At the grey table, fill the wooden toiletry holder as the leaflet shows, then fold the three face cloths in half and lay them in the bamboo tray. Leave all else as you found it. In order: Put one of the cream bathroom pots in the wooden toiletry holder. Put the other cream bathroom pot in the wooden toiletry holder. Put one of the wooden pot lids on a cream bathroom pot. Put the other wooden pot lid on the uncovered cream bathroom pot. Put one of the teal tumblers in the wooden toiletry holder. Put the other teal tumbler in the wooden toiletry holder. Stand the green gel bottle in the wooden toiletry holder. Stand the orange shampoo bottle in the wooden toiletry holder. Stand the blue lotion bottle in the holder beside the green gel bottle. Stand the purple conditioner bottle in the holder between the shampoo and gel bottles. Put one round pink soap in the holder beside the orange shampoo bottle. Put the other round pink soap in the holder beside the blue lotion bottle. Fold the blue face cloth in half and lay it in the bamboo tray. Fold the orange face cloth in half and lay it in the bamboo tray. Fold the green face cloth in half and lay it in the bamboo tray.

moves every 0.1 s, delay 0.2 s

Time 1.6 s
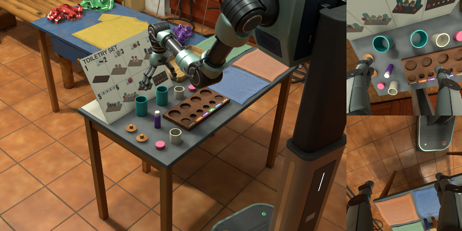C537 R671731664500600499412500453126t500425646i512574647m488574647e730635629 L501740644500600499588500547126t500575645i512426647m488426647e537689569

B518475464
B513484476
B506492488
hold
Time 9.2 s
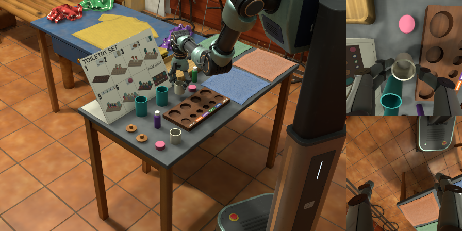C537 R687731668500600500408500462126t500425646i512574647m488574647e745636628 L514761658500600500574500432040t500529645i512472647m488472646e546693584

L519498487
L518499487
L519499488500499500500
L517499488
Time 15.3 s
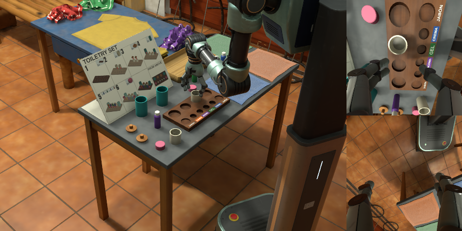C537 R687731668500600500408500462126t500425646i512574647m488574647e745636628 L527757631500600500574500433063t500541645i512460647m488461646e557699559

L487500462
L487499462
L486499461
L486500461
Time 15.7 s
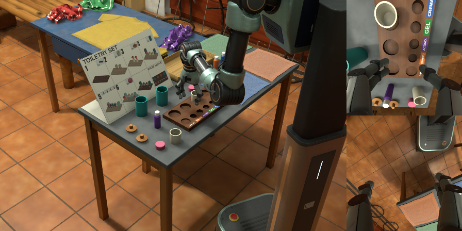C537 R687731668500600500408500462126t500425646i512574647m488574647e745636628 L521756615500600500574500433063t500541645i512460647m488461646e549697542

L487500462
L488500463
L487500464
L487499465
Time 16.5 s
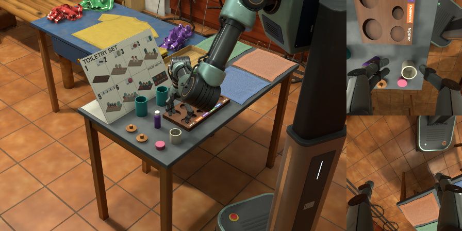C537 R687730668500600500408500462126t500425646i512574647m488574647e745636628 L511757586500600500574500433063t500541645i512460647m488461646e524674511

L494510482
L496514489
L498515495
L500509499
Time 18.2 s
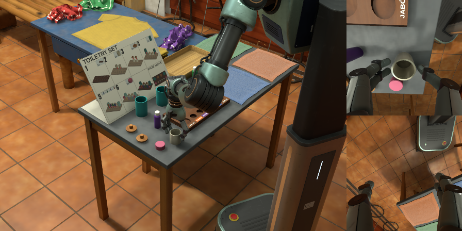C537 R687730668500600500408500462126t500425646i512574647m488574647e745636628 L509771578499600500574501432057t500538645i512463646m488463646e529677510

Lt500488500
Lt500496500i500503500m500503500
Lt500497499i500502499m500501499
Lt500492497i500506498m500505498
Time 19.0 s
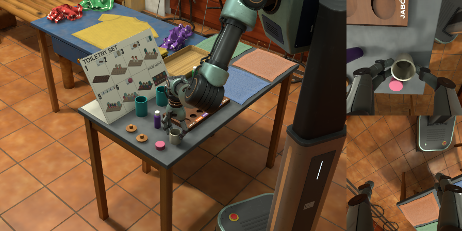C537 R687730668500600500408500462126t500425646i512574647m488574647e745636628 L509771578499600500574501432040t500529645i512471646m488471646e529677510

hold
L500493499
L500486499
L500482499
L500480501
L503480506
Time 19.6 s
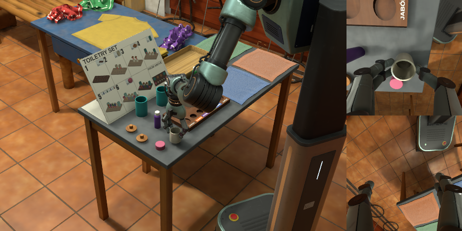C537 R687730668500600500408500462126t500425646i512574647m488574647e745636628 L509767578499600500574501432040t500529645i512471646m488472646e526673508

L505482513499500499500
L508489521
L511496527
L512499530
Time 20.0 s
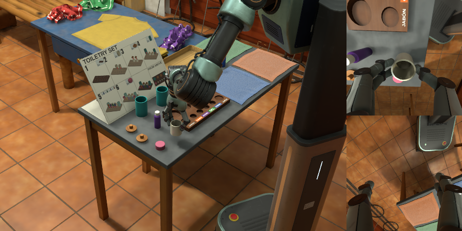C537 R687730668500600500408500462126t500425646i512574647m488574647e745636628 L510759582500600499574500432040t500529645i512471646m488472646e524674510

L512499530
L512499530
L512500532
L510500532
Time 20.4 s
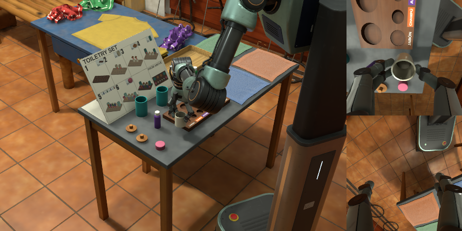C537 R687730668500600500408500462126t500425646i512574647m488574647e745636628 L515759595500600499574499432040t500529645i512471646m488472646e537687522

L508499532
L506499533
L504499533
L502499531
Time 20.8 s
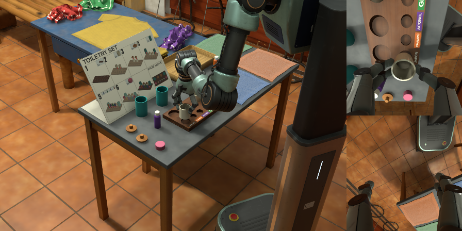C537 R687731668500600500408500462126t500425646i512574647m488574647e745636628 L520759612500600499574499432040t500529645i512471646m488472646e546696537

L500499529
L499499527
L500500526
L500503521
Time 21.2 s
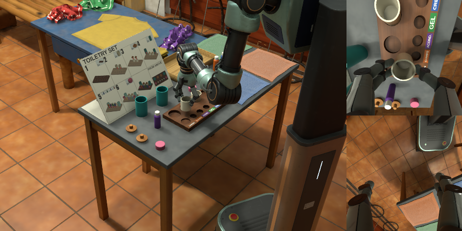C537 R687731668500600500408500462126t500425646i512574647m488574647e745636628 L520759625500600499574499432040t500529645i512471646m488472646e550698552

L500507516
L500510510
L500511503
L500508499
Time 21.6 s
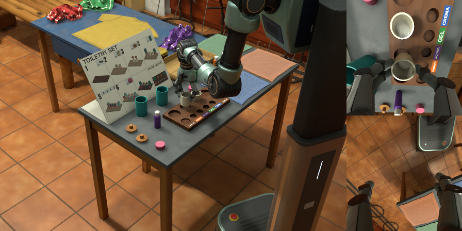C537 R687731668500600500408500462126t500425646i512574647m488574647e745636628 L520762633500600499574499432040t500529645i512471646m488472646e551698560

L500502499501499500500
hold
L499499499500500500500
hold
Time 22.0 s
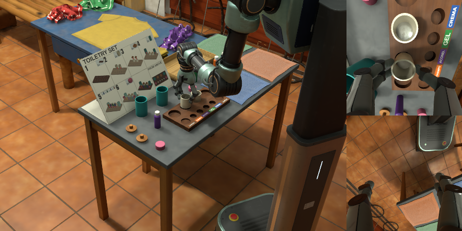C537 R687731668500600500408500462126t500425646i512574647m488574647e745636628 L520764633500600500574500433040t500529645i512471646m488472646e551699560

hold
hold
L500500498
L500501498
hold
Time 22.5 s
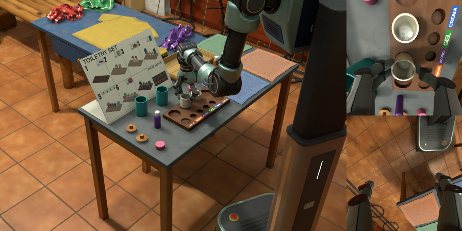C537 R687731668500600500408500462126t500425646i512574647m488574647e745636628 L520764633500600499574500433040t500529645i512471646m488472646e551698560

L500501499
L500502499
L500502499
L499501499
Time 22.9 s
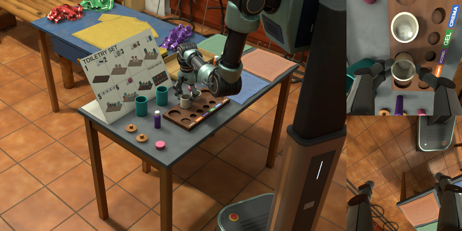C537 R687731668500600500408500462126t500425646i512574647m488574647e745636628 L520765633500600499574499433040t500529645i512471646m488472646e551699560

L499501499
L500502499
L500502499
L500502499
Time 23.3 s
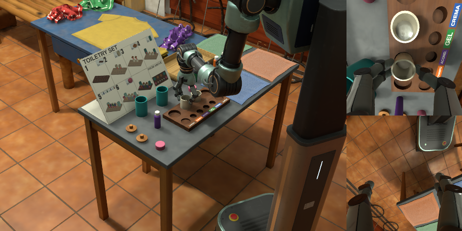C537 R687731668500600500408500462126t500425646i512574647m488574647e745636628 L520766633500600499574500433040t500529645i512471646m488472646e551698561

L499502499
L500502499
L500502499
L500502499
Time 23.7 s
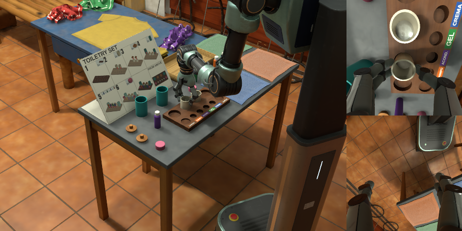C537 R687731668500600500408500462126t500425646i512574647m488574647e745636628 L520768633500600499574499433040t500529645i512471646m488472646e551698561

L499502499
hold
L500501499
L500501499
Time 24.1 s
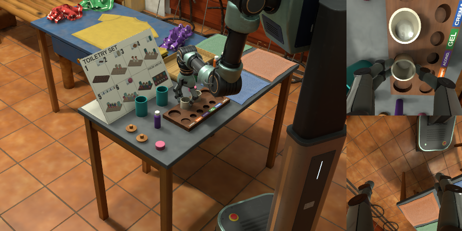C537 R687731668500600500408500462126t500425646i512574647m488574647e745636628 L520769633500600499574500433040t500529645i512472646m488472646e551698561

hold
L500499499
hold
hold
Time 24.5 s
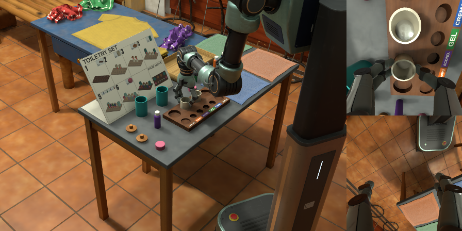C537 R687731668500600500408500462126t500425646i512574647m488574647e745636628 L520769633500600499574500433040t500529645i512472646m488472646e551698561

hold
hold
hold
L499500499t500493499i500506499m500505500
Lt500499500i500501500m500501500
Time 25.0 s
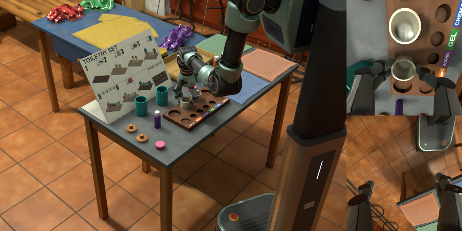C537 R687731668500600500408500462126t500425646i512574647m488574647e745636628 L520769633500600499574500433040t500529645i512472646m488472646e551698561

Lt500501500i500499500m500499500
Lt500502500i500497500m500497500
Lt500503500i500496500m500496500
Lt500507500i500492500m500492500
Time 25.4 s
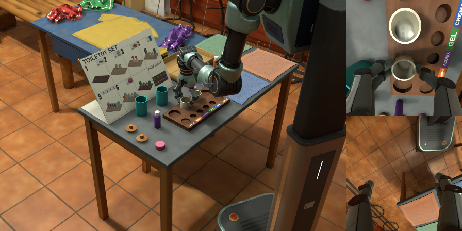C537 R687731668500600500408500462126t500425646i512574647m488574647e745636628 L520769633500600499574500433044t500531645i512470646m488470646e551698561

Lt500508500
Lt500506500
hold
hold
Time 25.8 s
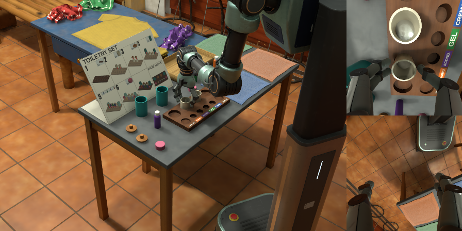C537 R687731668500600500408500462126t500425646i512574647m488574647e745636628 L520769633500600499574500433058t500538645i512463646m488463646e551698561

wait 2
L500491499
L500482499
L500476499
L499472497
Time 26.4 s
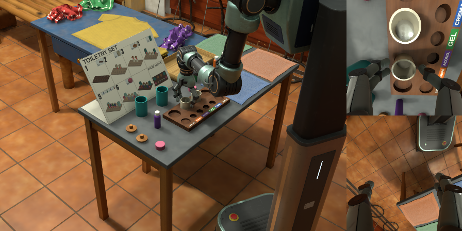C537 R687731668500600500408500462126t500425646i512574647m488574647e745636628 L520766633500600499574500433059t500539645i512463646m488463646e551698561

L495469494
L490470489
L482479483
L476489478
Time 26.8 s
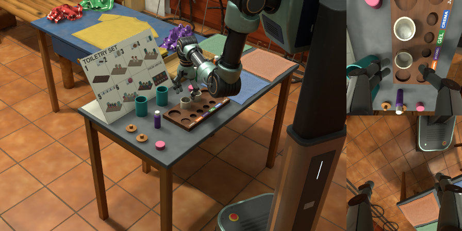C537 R687731668500600500408500462126t500425646i512574647m488574647e745636628 L519754632500600500574500433059t500539645i512462646m488463646e548698557

L475494476
L477495478501500500500
L481497482
L486497486
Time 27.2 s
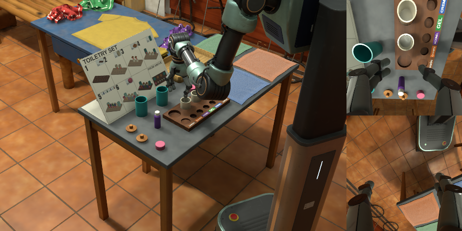C537 R687731668500600500408500462126t500425646i512574647m488574647e745636628 L509749623500600500574500433059t500539645i512462646m488463646e535694547

L492498492
hold
hold
hold
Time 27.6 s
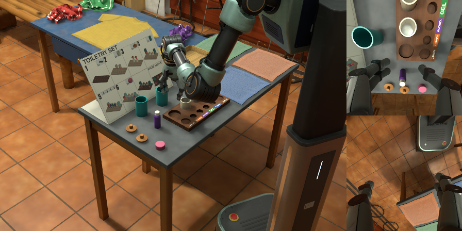C537 R687731668500600500408500462126t500425646i512574647m488574647e745636628 L504749618500600500574500433059t500539645i512462646m488463646e530692543

hold
Lt500505502i500494502m500494502
Lt500515503i500483503m500485503
Lt500525502i500476502m500473502
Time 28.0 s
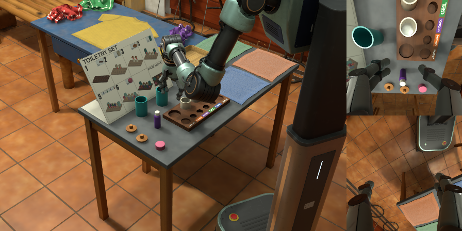C537 R687731668500600500408500462126t500425646i512574647m488574647e745636628 L504749618500600500574500433065t500542646i512459648m488460647e530692543

Lt500527499i500470498m500473499
Lt500521497
Lt500512498m500488498
Lt500506499
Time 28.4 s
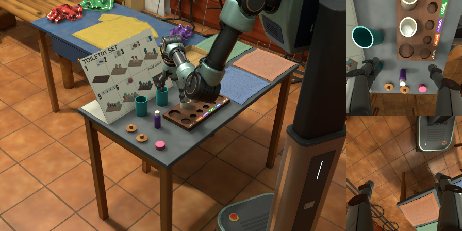C537 R687731668500600500408500462126t500425646i512574647m488574647e745636628 L504749618500600500574500433120t500569647i512431648m488433648e530692543

Lt500503499m500496499
L499499498t500496500i500504500m500504500
L497500495t500488500i500512500m500511500
L495500492t500488500i500512500m500511500
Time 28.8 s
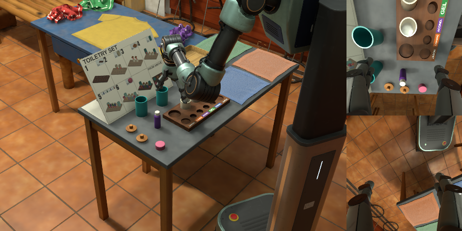C537 R687731668500600500408500462126t500425646i512574647m488574647e745636628 L504748618500600500574500433126t500574646i512428647m488428647e530692543

L493500490t500490499i500511499m500510499
L490500488t500493499i500511499m500510499
L489500486t500495500i500512500m500510500
L488500485t500495500i500513500m500511500
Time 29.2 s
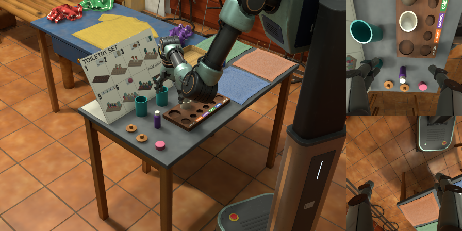C537 R687731668500600500408500462126t500425646i512574647m488574647e745636628 L501749614500600500574500433100t500560646i512443646m488442647e526689539

L488500483t500494500i500513500m500512500
L487500483t500492500i500512500m500511500
L486500482t500492500i500512500m500512500
L485500481t500491500i500512500m500512500
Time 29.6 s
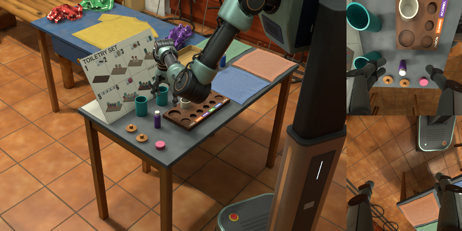C537 R687731668500600500408500462126t500425646i512574647m488574647e745636628 L496749608500600500574500433079t500553646i512458646m488455647e520683532

L484500480t500491500i500512500m500512500
L484500480t500491500i500511500m500512500
L484499480t500491500i500505500m500511500
L484499479t500488500i500505500m500505500
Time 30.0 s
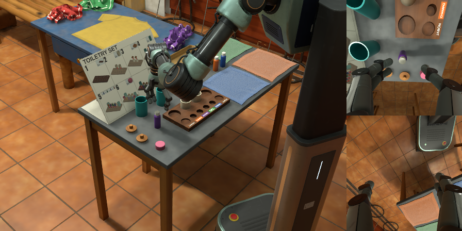C537 R687730668500600500408500462126t500425646i512574647m488574647e745636628 L489749600500600500574500433055t500542646i512471646m488469647e512674525

L485500479t500488500m500504500
L484501479i500500501m500501500
L484503480t500497499i500504499m500505499
L485505480t500497500i500501500m500501500
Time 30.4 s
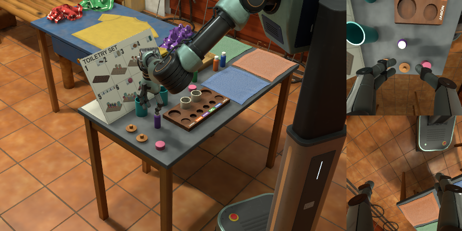C537 R687730668500600500408500462126t500425646i512574647m488574647e745636628 L482750591500600500574500433037t500530646i512476647m488475647e504663520

L486508481t500496499i500503499m500503499
L488511484t500491498i500505499m500505499
L491515487t500499500i500501500m500501500
L494517490t500500501i500498501m500498501
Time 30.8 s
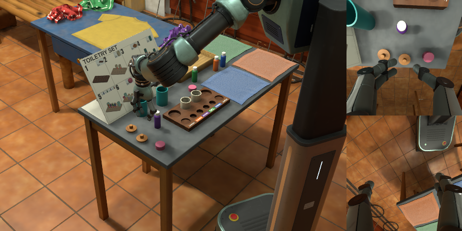C537 R687730668500600500408500462126t500425646i512574647m488574647e745636628 L476753583500600500574500433029t500525645i512478646m488478646e502658518

L496518494
L498517497500500500500
L500516498
L500514499
